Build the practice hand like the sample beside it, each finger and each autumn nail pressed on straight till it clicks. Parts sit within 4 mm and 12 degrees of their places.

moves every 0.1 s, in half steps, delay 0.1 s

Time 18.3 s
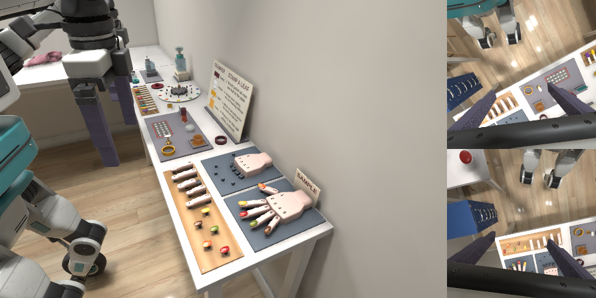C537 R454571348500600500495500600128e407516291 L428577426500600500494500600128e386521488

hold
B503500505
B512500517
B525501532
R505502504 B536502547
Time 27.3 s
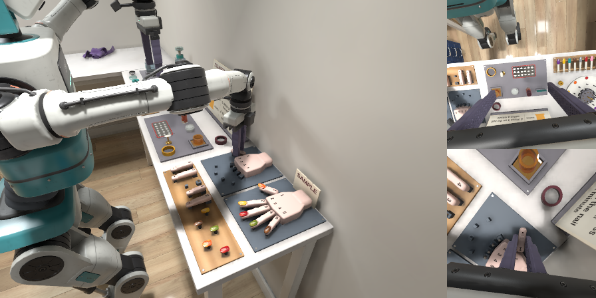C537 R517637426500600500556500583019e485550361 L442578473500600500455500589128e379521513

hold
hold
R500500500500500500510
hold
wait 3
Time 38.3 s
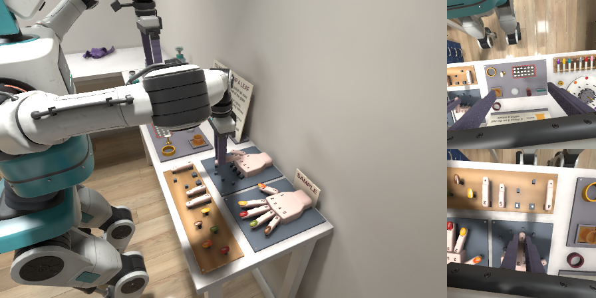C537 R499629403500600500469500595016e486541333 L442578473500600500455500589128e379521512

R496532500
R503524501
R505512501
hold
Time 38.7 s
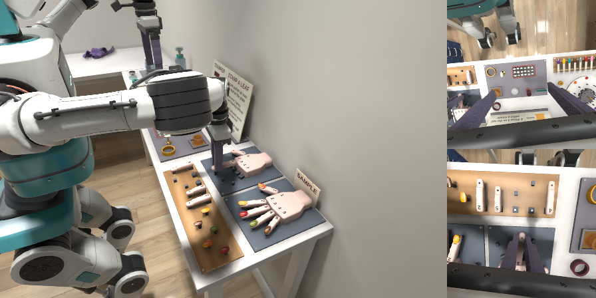C537 R498635403500600500470500595016e486543333 L442578473500600500455500589128e379521512

hold
hold
R500502500500502500500
R501504502
R501506502
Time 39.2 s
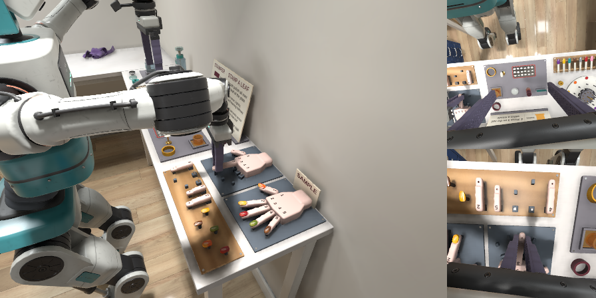C537 R498635403500600500470500595016e487543334 L442578473500600500455500589128e379521512

R500508500
R499510498
R500510500
R500508500
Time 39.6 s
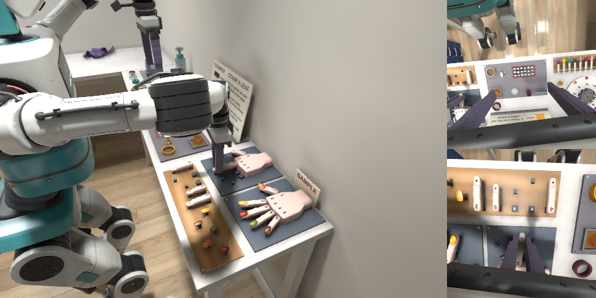C537 R498637404500600500470500595016e487544334 L442578473500600500455500589128e379521512

hold
hold
R500500500501500502512
hold
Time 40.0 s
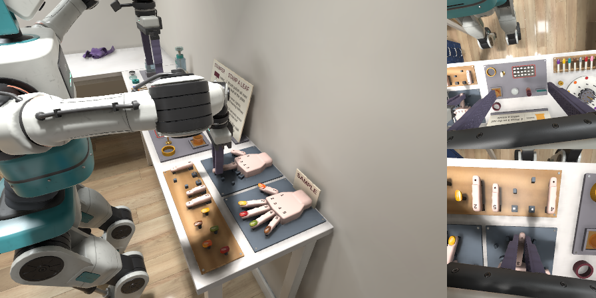C537 R498638404500600500470500595016e487545334 L442578473500600500455500589128e379521512

hold
hold
R500498500
R500486500e497484499
R499470498e496478498
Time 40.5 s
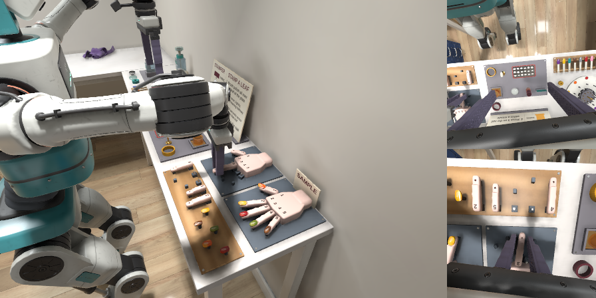C537 R498638404500600500470500596028e487545334 L442578473500600500455500589128e379521512

R489460486500496500500
R479460468500492500500
R470474453500490500500
R463490445500490500500
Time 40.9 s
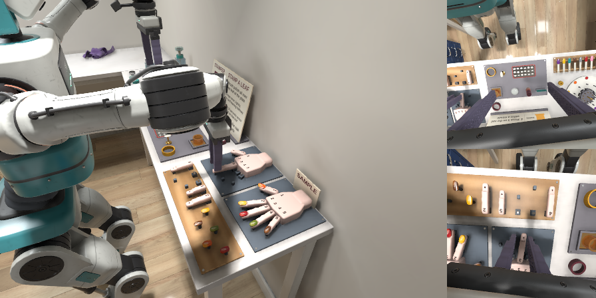C537 R496630400500600500468500595028e485540329 L442578473500600500455500589128e379521512

R461498442498490501500
R461502442498490501500
R463512445
R468518454
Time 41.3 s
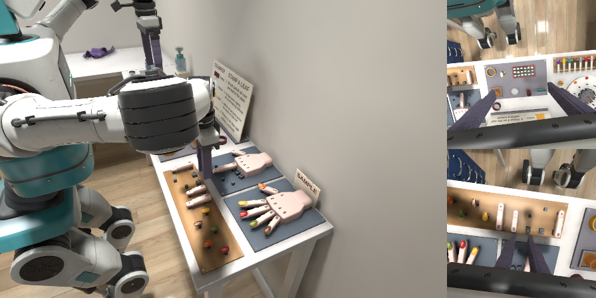C537 R488629388500600500460500592028e482540316 L442578473500600500455500589128e379521513

R479518468
R488516484e496498489
Re499496498
R500502500
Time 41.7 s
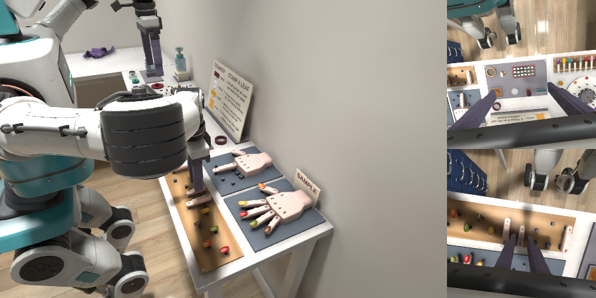C537 R483633380500600500460500592028e480541309 L442578473500600500455500589128e379521513

R500500500
hold
R500502500
R500512500
R500522500
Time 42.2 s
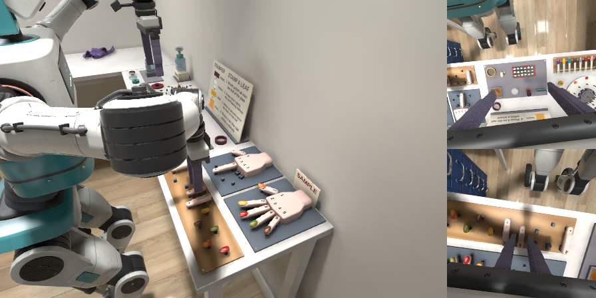C537 R483633380500600500460500592028e480541309 L442578473500600500455500589128e379522512

R500522500
R502518499
R500510500
R500504500
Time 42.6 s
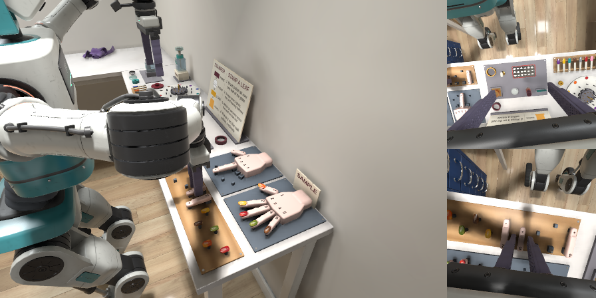C537 R483637380500600500460500592028e481543310 L442578473500600500455500589128e379521512

hold
hold
R500500500500500500472
hold
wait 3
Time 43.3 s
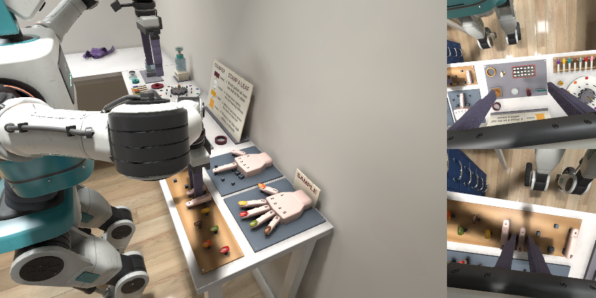C537 R483638380500600500460500592018e481543310 L442578473500600500455500589128e379522512

hold
R500494500
R500484500
R506472503500494500500
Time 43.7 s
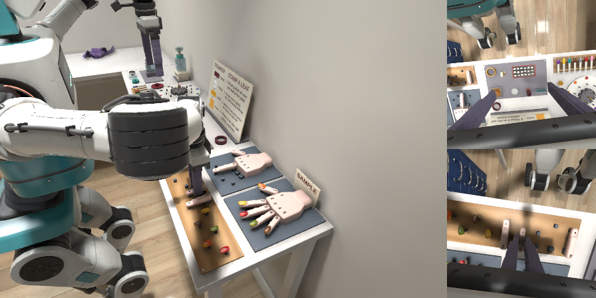C537 R483637380500600500460500592014e481543310 L442578473500600500455500589128e379522512

R517458506500482500500
R536460514500474500500
R555478523500474500500
R568492529500474500500e512494537
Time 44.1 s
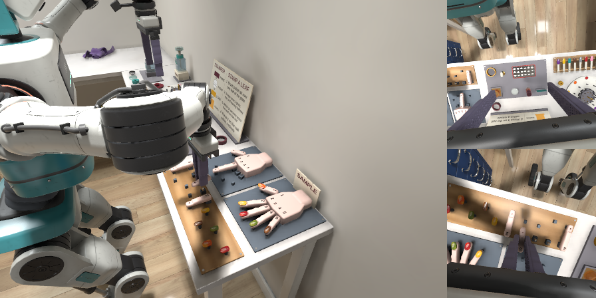C537 R488629383500600500447500585014e480541310 L442578473500600500455500589128e379522512

R572498532500472500500
R575500532499472498500
R574504531501472497500
R564514530501480497500
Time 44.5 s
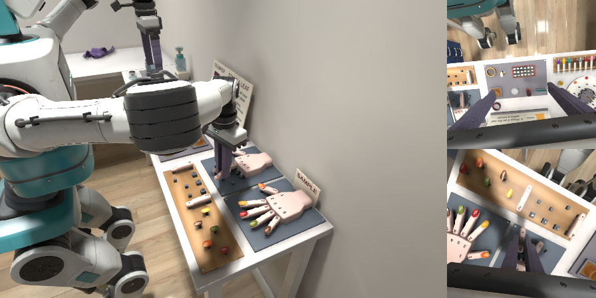C537 R504629389499600499431500572014e484541319 L442578473500600500455500589128e379521512

R549526527502490499500
R530528519
R515522510
R505512504
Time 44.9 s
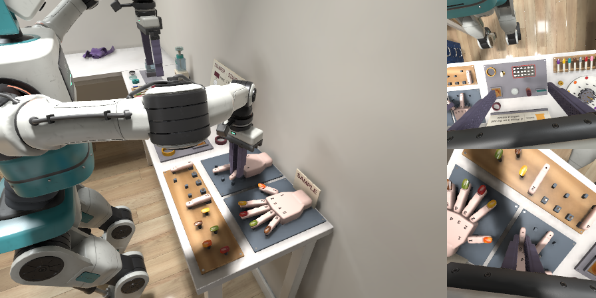C537 R514634394499600500426499567014e486545327 L442578473500600500455500589128e379521512

R501504502
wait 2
R500502500
R501504502
R501508502
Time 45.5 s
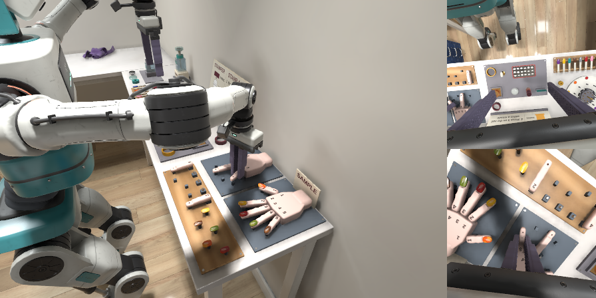C537 R514635395500600500426500567014e486546328 L442578473500600500455500589128e379521512

R500508500
R499510498
R500510500
R500508500
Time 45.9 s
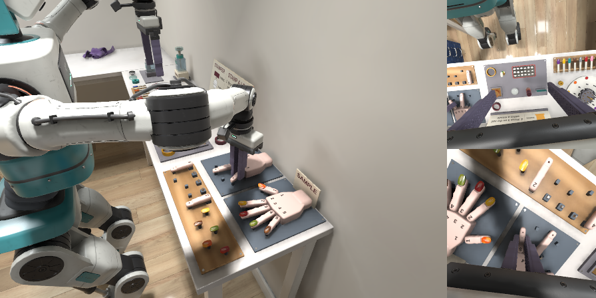C537 R514637395500600500426500567014e487547329 L442578473500600500455500589128e379521512

hold
hold
R500500500500500500514
hold
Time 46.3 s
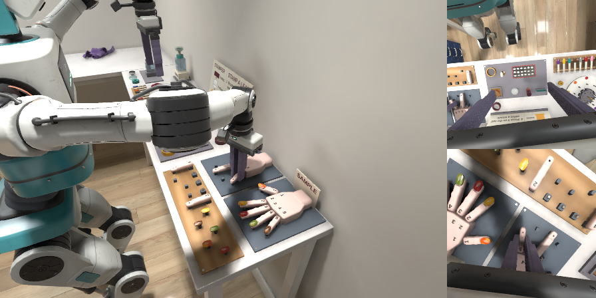C537 R514638395500600500426500567014e487547329 L442578473500600500455500589128e379521512

hold
hold
R500492500
R500478500e498484501
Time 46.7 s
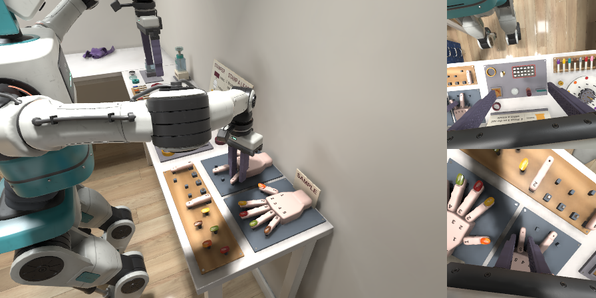C537 R514638395500600500426500567028e487547329 L442578473500600500455500589128e379521512

R489466502500506500500
R466458506498514501500
R443464510500520500500
R426482516500522500500
